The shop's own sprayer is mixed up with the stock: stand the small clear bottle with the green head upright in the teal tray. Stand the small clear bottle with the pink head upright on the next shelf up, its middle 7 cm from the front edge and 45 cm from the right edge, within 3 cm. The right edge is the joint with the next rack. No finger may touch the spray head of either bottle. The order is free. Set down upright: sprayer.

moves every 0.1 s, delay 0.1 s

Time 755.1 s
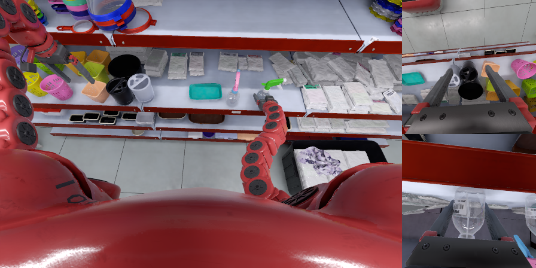C564 R585688399503550586400500503063e556646299 L391623360500600509400500503080e401564307

R500476497
R501469493500500500500
R501470490
R500477489
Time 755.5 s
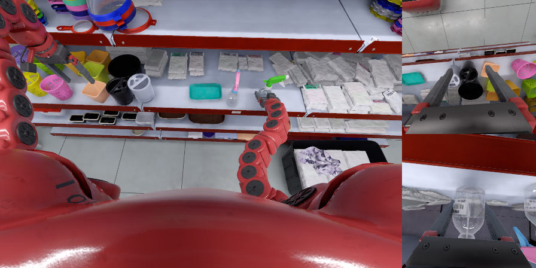C564 R585683398503551586400500503062e553644299 L391623360500600509400500503080e401564307

R500485491
hold
hold
hold
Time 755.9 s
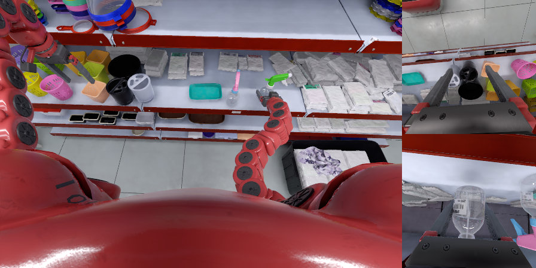C564 R585677395503550586400500503062e551641298 L391623360500600509400500503080e401564307

hold
R494498494
R487498488500498500500
R474498477500497500500
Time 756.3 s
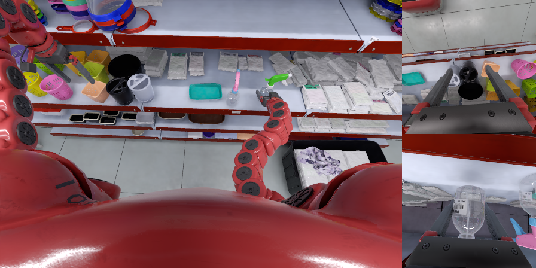C564 R584677394503550586400500503062e550641298 L391623360500600509400500503080e400564307

R464499468500495500500
R455499460500494500500e458504470
R448499457500494500500
R442499458500493501500e457506461
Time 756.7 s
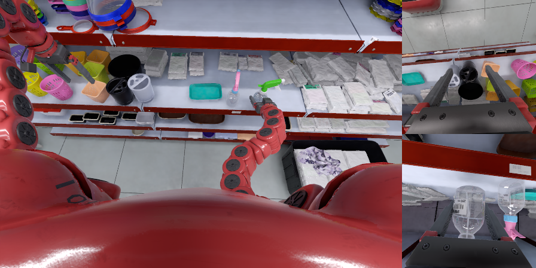C564 R575677386499550586400500499062e540642292 L391623360500600509400500503080e401564307

R438499463500492501500e461507459
R434498473501491500500e463503464
R429499483501490500500e466501470
R427499497501490500500e472503478
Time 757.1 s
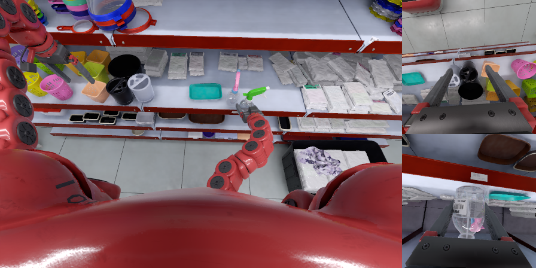C564 R554677374491550586401500490062e527643280 L391623361500600509400500503080e401565307

R428499509500491500500e478503490
R435499524500492500500e484501506
R441499537500492501500e490497522
R451499548501493501500e498496535
